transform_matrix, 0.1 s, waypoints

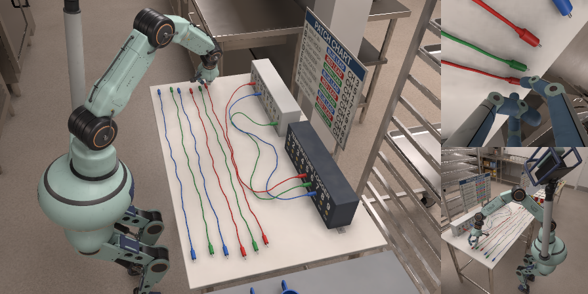R 432 419 30, 0 42 -91, 0 91 42, 28, tips 0 28 102, 17 9 147, -17 9 146. Base. Camera 131 -1050 1037, 18 71 -68, 97 -24 0
matrix: -1.000 0.000 0.005 0.432 0.002 0.905 0.425 0.419 -0.004 0.425 -0.905 0.030; gripper: 0.028; thumb: 0.000 0.028 0.102; index: 0.017 0.009 0.147; middle: -0.017 0.009 0.146
base: 0.000 0.000 0.000

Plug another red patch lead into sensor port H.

matrix: -1.000 0.010 0.010 0.433 0.014 0.905 0.426 0.418 -0.005 0.426 -0.905 0.025; middle: -0.017 0.008 0.147
base: 0.000 0.000 -0.001
